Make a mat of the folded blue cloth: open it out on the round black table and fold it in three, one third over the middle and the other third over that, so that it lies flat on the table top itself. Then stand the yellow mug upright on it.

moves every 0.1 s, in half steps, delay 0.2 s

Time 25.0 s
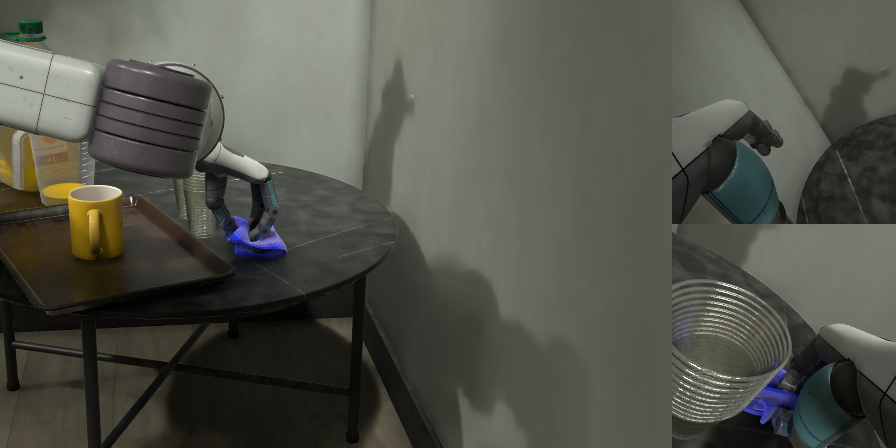C519 R468637637505600501593495537005t522548650i530573653m506573653e455559514 L397531699510599510429514431119t521514652i530370654m506370654e301554726

Rt500501500i500497499
Rt501500500i500498499m500499500
Ri500498500
Rt500499500i500499500
Rt500499501i500500501m500500501
R504496501501500503500t500499501
R506490502499500504500t500499500
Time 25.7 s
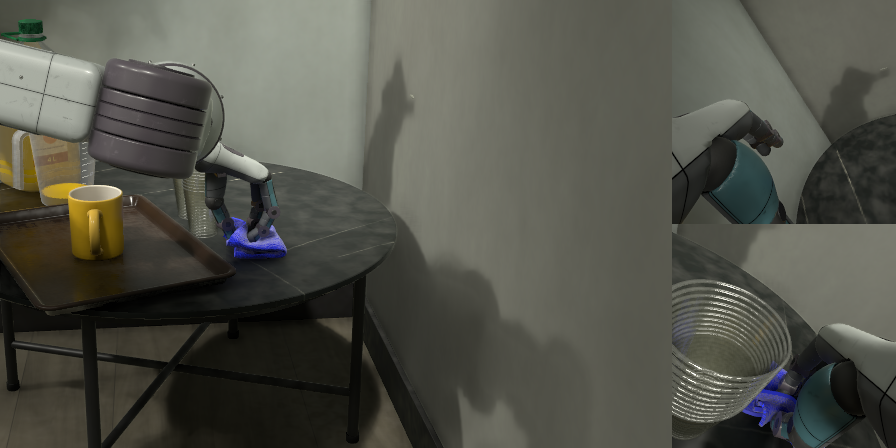C519 R468637637505600501593495537008t521544652i530573654m505573654e455559514 L397531699510599510429514431119t521514652i530370654m506370654e301554726

R511478505497500505500t500501500i500499500
R516470508497500505500m500499500
R517470507499500504500t500501500e503484507
R516476506e502486504
R509486504e502490501
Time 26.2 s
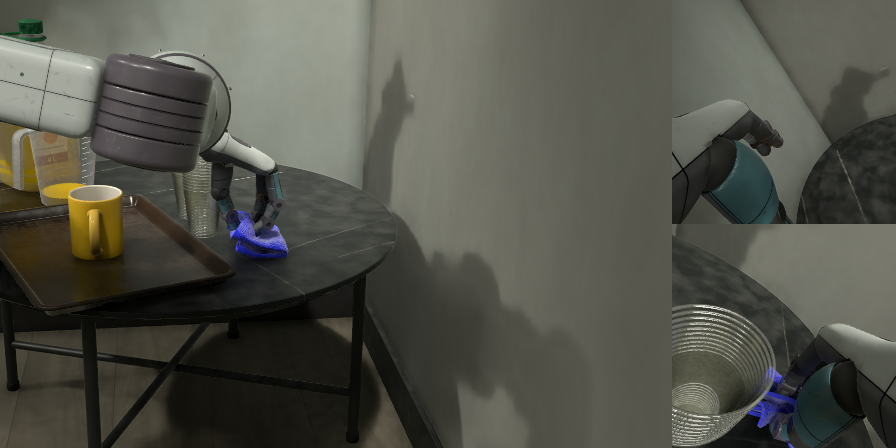C519 R470633638501600500593499537011t521542653i530573655m505573655e456557514 L397531699510599510429514431119t521514652i530370654m506370654e301554726

hold
hold
hold
R500498500
R508494506498498503500t501507498i500496498m501498499
R517490514494494508500t502516495i500490496m501495497
